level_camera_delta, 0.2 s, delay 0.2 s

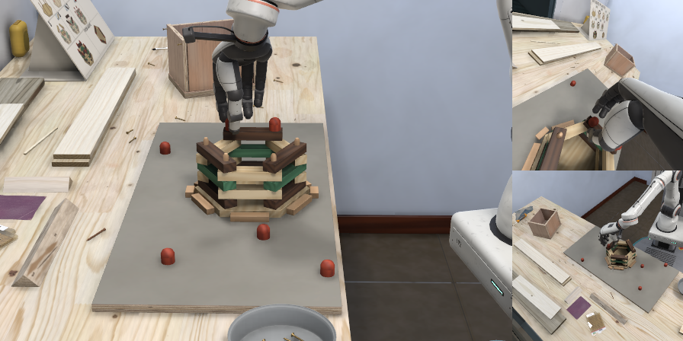R -54 592 1544, 0 100 0, -21 0 98, 39, tips 21 36 176, 30 97 178, 6 96 177, -18 92 172, -39 99 155. Base. Camera 736, 0 42 91, 100 1 0

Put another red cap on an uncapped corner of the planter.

R462481534500499500501t500499500i500501500m500501500r500506501l500501500 B500500500
